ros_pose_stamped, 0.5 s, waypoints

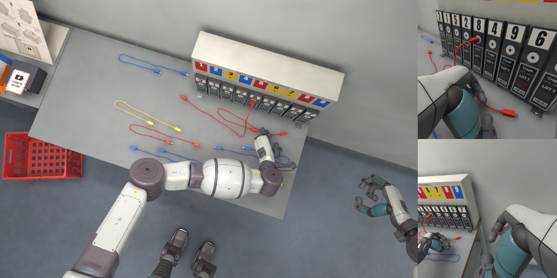R 653 -404 263, -8 59 -80, 100 5 -7, 13, tips 24 34 133, 26 82 135, 9 54 93. L 751 -102 27, 53 -29 -80, -48 -88 -1, 13, tips 24 -34 133, 26 -82 135, 9 -54 93. Base. Camera 463 57 1286, 14 7 -99, 43 -90 -1
right_pose: {position: {x: 0.6526, y: -0.4045, z: 0.2625}, orientation: {x: -0.661, y: -0.681, z: -0.192, w: 0.248}}
right_gripper: {position: 0.0134}
right_thumb: {thumb_x: 0.0243, thumb_y: 0.0343, thumb_z: 0.1329}
right_index: {index_x: 0.0259, index_y: 0.0817, index_z: 0.1351}
right_middle: {middle_x: 0.0087, middle_y: 0.0544, middle_z: 0.0926}
left_pose: {position: {x: 0.7514, y: -0.1020, z: 0.0268}, orientation: {x: 0.918, y: -0.237, z: 0.309, w: 0.076}}
left_gripper: {position: 0.0131}
left_thumb: {thumb_x: 0.0242, thumb_y: -0.0344, thumb_z: 0.1334}
left_index: {index_x: 0.0258, index_y: -0.0816, index_z: 0.1350}
left_middle: {middle_x: 0.0089, middle_y: -0.0541, middle_z: 0.0927}
base: {forward: 0.0000, left: 0.0000, turn_left: 0.000}

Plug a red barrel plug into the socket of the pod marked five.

right_pose: {position: {x: 0.6525, y: -0.4040, z: 0.2629}, orientation: {x: -0.665, y: -0.677, z: -0.191, w: 0.250}}
right_thumb: {thumb_x: 0.0243, thumb_y: 0.0338, thumb_z: 0.1330}
right_middle: {middle_x: 0.0087, middle_y: 0.0543, middle_z: 0.0919}
left_pose: {position: {x: 0.7675, y: -0.1035, z: 0.0344}, orientation: {x: 0.894, y: -0.316, z: 0.302, w: 0.103}}
left_gripper: {position: 0.0143}
left_thumb: {thumb_x: 0.0243, thumb_y: -0.0344, thumb_z: 0.1329}
left_index: {index_x: 0.0259, index_y: -0.0816, index_z: 0.1349}
left_middle: {middle_x: 0.0089, middle_y: -0.0545, middle_z: 0.0924}
base: {forward: -0.0001, left: -0.0001, turn_left: 0.000}
